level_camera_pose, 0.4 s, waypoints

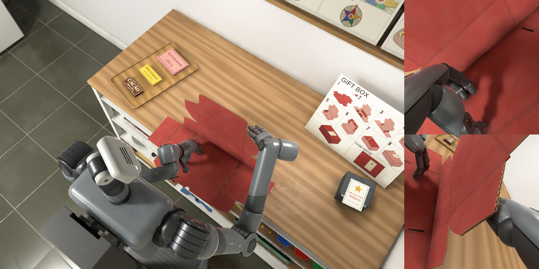R 199 1305 631, -1 100 3, -44 -3 90, 28, tips 58 103 74, 33 143 96, 6 153 102, -22 142 100. L -87 1406 652, 2 100 2, -64 3 -77, 51, tips 17 -14 124, 27 -82 125, 6 -81 125, -16 -81 121. Base. Camera 2245, -3 88 48, 100 3 0
R550826408499600503456497590028t500500500i500500500m500500500r500500500 L478852413502600502436503423051t500500500i500500500m500500500r500500500 B500500500

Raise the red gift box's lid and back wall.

R534823390502600496451504587029t503499500i500500499m500499501r499503496 L478855413500600500436500424052t499502500i500504500m500499502
